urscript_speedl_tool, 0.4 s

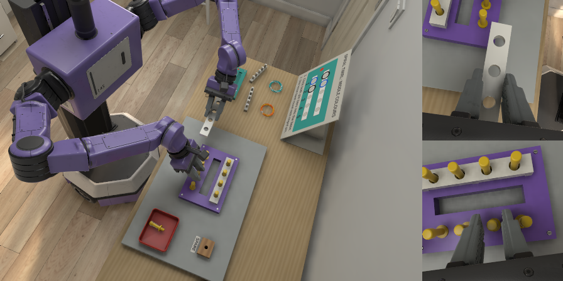R 78 988 443, 48 86 -17, -32 -1 -95, 26. L 120 940 640, -19 84 -51, -94 0 35, 27. Base. Camera 1057, 11 86 49, 99 -12 0

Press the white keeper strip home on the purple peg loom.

speedl(in_tool([0.050, 0.019, -0.077, 0.00, 0.00, 0.00]), a=5) # right
rq_move(168) # right
speedl(in_tool([0.000, 0.000, 0.000, 0.00, 0.00, 0.00]), a=5) # left
rq_move(214) # left
set_base([0.000, 0.000, 0.000])
